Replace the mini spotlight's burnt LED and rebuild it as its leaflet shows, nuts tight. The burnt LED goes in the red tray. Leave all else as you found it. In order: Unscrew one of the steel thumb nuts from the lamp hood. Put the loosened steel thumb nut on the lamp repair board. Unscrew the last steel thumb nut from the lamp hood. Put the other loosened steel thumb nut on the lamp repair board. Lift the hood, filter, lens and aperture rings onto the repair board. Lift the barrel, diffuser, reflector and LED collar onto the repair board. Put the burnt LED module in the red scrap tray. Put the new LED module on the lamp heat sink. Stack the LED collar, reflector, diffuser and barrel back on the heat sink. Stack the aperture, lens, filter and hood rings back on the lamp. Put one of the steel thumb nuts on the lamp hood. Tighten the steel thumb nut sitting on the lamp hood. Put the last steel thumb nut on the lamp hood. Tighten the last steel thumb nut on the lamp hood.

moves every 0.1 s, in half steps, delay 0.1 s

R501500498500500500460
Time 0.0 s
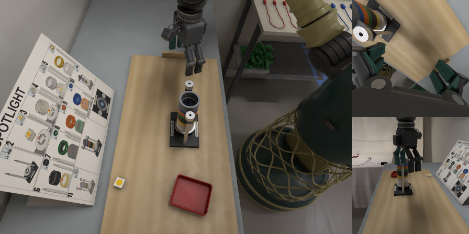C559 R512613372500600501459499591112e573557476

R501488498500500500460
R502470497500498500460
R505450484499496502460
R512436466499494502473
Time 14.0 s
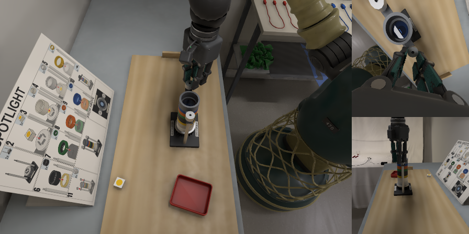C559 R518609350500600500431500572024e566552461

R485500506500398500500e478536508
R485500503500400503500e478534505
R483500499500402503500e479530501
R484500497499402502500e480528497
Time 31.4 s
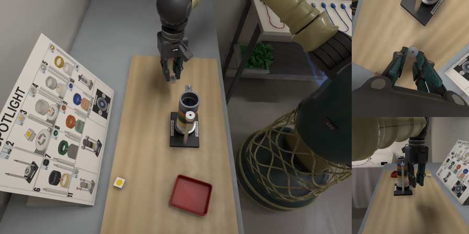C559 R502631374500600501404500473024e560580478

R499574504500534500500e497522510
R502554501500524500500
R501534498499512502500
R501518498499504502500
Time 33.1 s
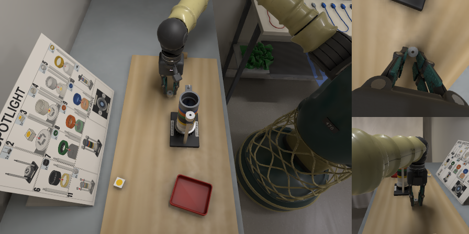C559 R502651376500600500400500501024e560586481

hold
hold
R500498500
R500494500
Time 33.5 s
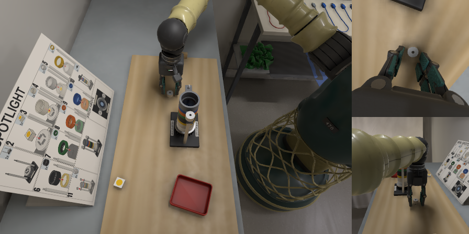C559 R502651375500600500400500501040e559586481

R501478498
R502456497
R502430494503508500500
R502410491503516500504e506466487
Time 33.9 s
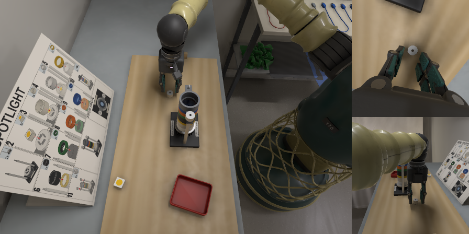C559 R502646375500600500400500501040e560584480

R503402484500520500500e504464483
R504404475500524500500e503456474
R506406461500528500500e500448462
R508412448501532498500e498444452
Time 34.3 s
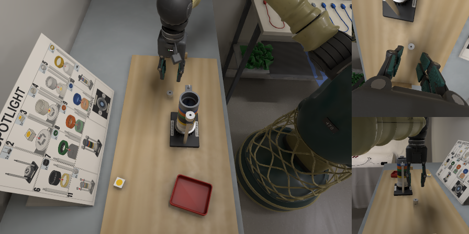C559 R502626372500600500401500516044e561575476

R512418438500534500500e494442444
R512430430500536500500e493444438
R513440420500538500500e494444431
R513448413500540500500e494446424
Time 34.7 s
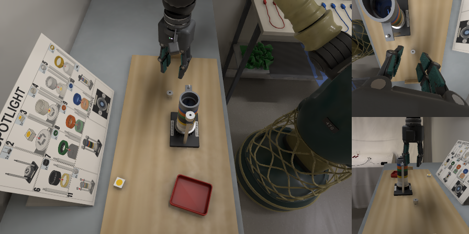C559 R504608359500600500409500541044e560563465

R514458406500540500500e494448421
R515470404500538500500e494454418
R516482403500534500500e495460417
R515492404498532499500e494468418
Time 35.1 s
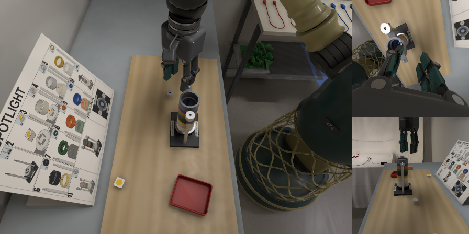C559 R507598339500600501425500567044e559551447

R513504413497530500500e493476428
R511514429499526502500e495484442
R507522457500524500500
R503522480498520499500
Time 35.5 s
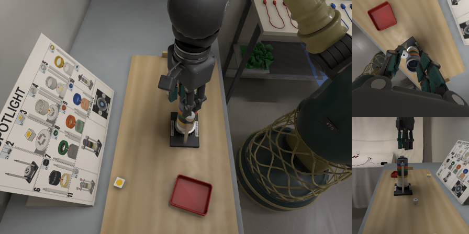C559 R510599320500600501443500582044e558545430

R502512494497512500500
hold
hold
hold
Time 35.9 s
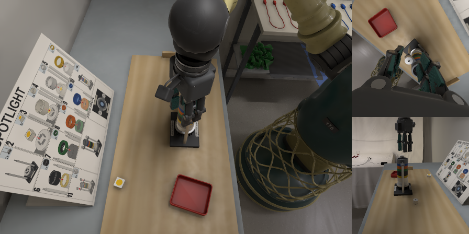C559 R510602318501600500451500587044e558545428

hold
hold
hold
R498512499500500500486
R497526500
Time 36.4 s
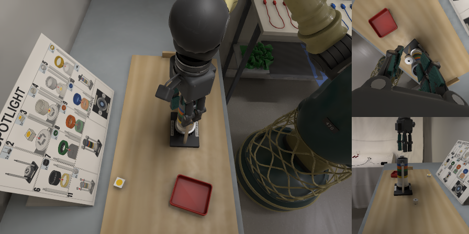C559 R510602318500600500451500587044e558545428

R497530500
R500526500500498500500
R503520500
R500514500e493508502
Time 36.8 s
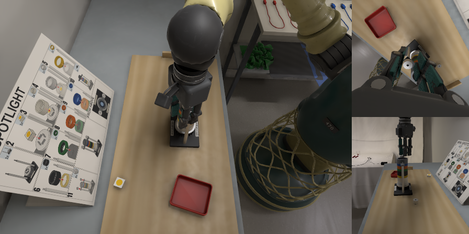C559 R510608318501600500450500587030e557546428

R500506500e496506502
Re497504500
hold
R500500500500500500484
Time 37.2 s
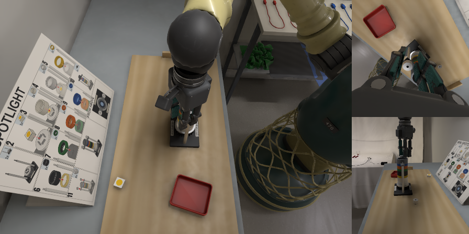C559 R510609318501600500450500587030e556547429

R500500500
hold
hold
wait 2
R505500494502454501500
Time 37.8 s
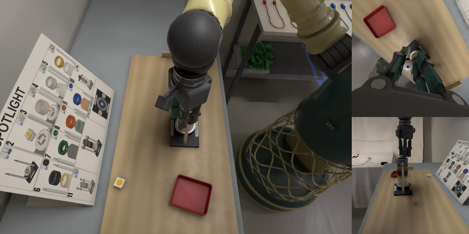C559 R510609318501600500450500587024e556547429

R512500489502408501500e479528501
R514500488500392500500e473538504
R517500491500390500500e475538508
R518500497499390502500e478536511
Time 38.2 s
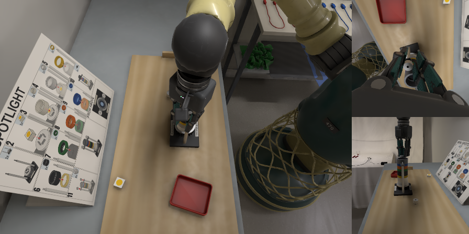C559 R512609316500600501412500548024e552552429

R518500499498390499500e482534513
R517500504500392500500e482534513
R517500508500392500500e482534516
R516500512500392500500e483534517
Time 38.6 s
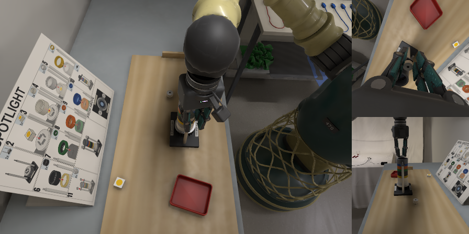C559 R516609315499600500406500467024e548559431

R513500513500398500507e486532517
R507500511500436500500
R502500504500482500510
R497500495500536500505
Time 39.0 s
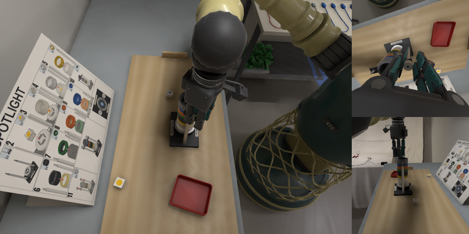C559 R519609318499600500448500414024e545566434

R492500488501582498500e510476485
R487498487501604498500e512472482
R485498490500608500500e515468484
R484498495500608500500e517466488
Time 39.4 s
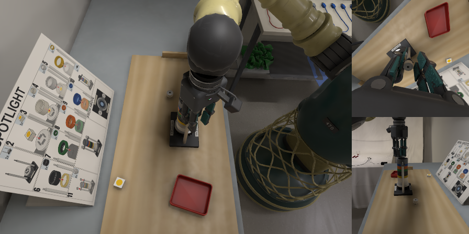C559 R517609316500600500413500450029e547561432

R483498499500610500500e519466489
R482500501500610500500e520468491
R482500506500610500500e521468493
R485498509500608500500e524466496
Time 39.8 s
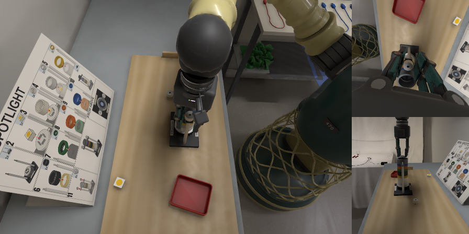C559 R513609315500600500405500531029e551554429

R488498511500604500497e525466497
R493498509500572500500e518476499
R498498503500526500487e506492499
R504500495500468500500
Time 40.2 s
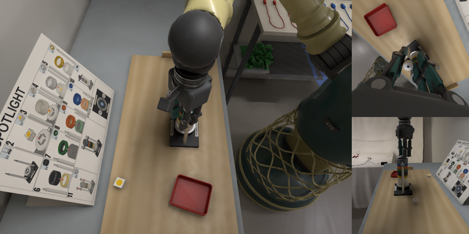C559 R510609318500600500449500586026e556547429

R510500488500418500500e479528501
R516500487500394500500e473536504
R517500491499390502500e477536507
R519500495499390502500e478534508
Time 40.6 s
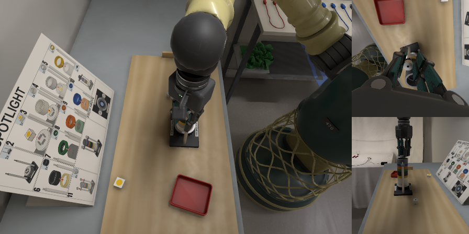C559 R512609316500600501414500552024e552552429

R520500498500390500500e478536511
R519500502500390500500e480534512
R519500505500392500500e483534515
R517500508500394500500e485534516
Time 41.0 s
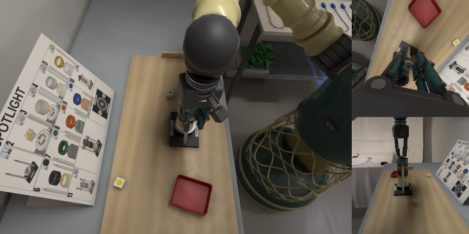C559 R516609315499600501405500470024e548559431

R514500511500396500507e486534517
R508500509498428499500
R503500505498472499510
R498500496501526498506
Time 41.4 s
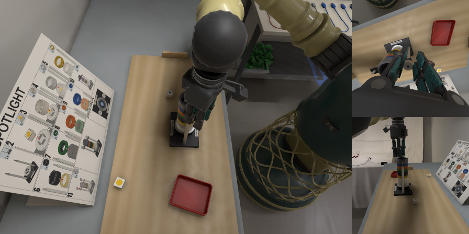C559 R519609318499600500447499415024e545566434

R493500489501574498500e508476486
R488502486500600500500e511472483
R485500490500608500500e515468484
R482498493500610500500e517468485
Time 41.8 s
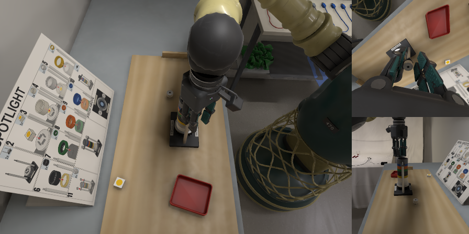C559 R517609316500600500416500446030e547562432

R483498496500608500500e517468488
R482498501500608500500e519466492
R482498506500610500500e522466495
R485500509500608500500e524466496
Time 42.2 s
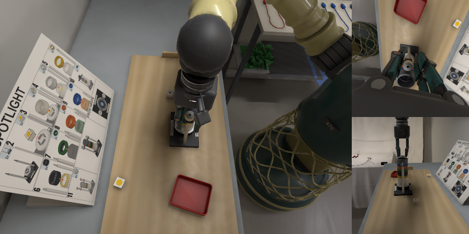C559 R513609315500600500404500527030e551554429

R488498511500608500497e525466497
R493498509500580500500e518474499
R496498505500536500489
R502500497500478500500
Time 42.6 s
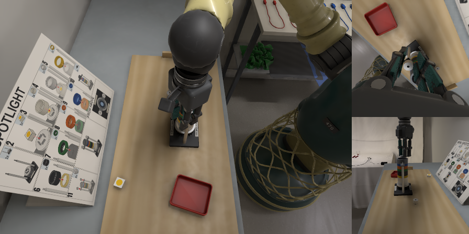C559 R510609318500600500448500585027e555548429

R509500489500426500500e482526501
R513500487500398500500e475536503
R516500490500390500500e475536506
R519500492499388502500e478534508
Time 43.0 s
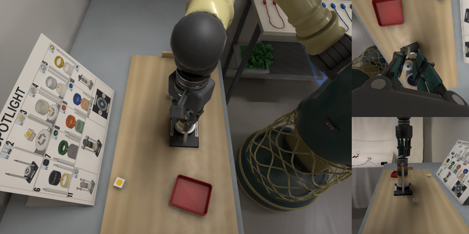C559 R512609316500600501417500556024e553552429

R520500498500388500500e478536511
R520500501500390500500e480536512
R519500505498392499500e483534515
R517500508498392499500e485534516
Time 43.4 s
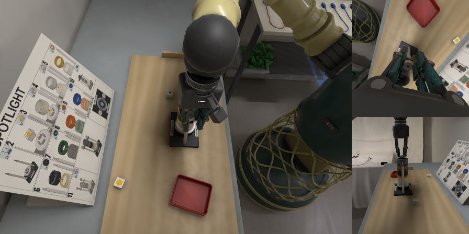C559 R516609315499600501403499474024e548559431

R514500511500394500500e485534516
R510500510500420500500e487526513
R503500505500462500500e495512506
R502500501
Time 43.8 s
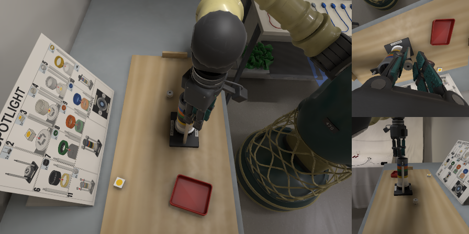C559 R519609317499600500446500416024e545566434

hold
hold
R497500495501544498510
R490500490501590498506e510474485
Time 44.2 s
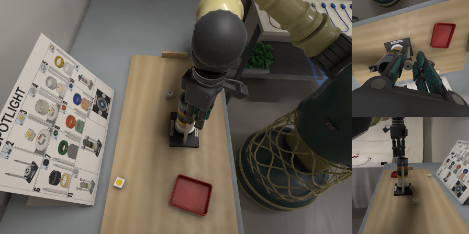C559 R519609318499600500450500414024e545566434

R487500487500606500500e512472484
R483500489500608500500e515468484
R482498493500610500500e518466487
R483498499500610500500e519466489
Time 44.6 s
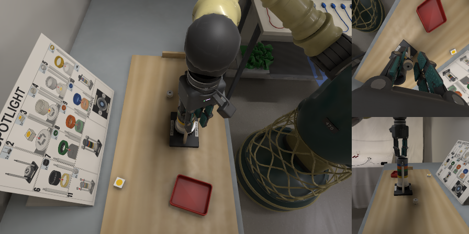C559 R516609316500600500404500470030e548560431

R482498503500610500500e519468492
R482498506500610500500e522466495
R485500509500610500500e524466496
R488498511500604500497e524468499
